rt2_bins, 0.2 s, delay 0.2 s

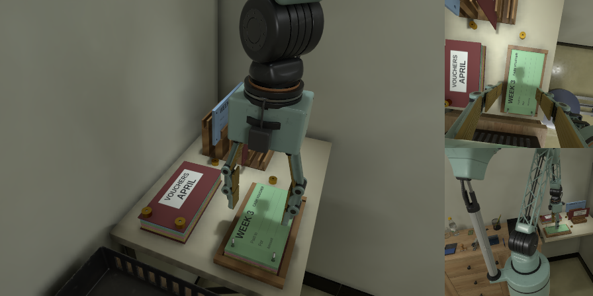R 518 -355 85, 0 0 -100, -100 -1 0, 99. Camera 423 61 510, 33 -76 -57, -92 -40 1

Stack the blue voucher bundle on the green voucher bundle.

0 151 106 152 128 127 128 201
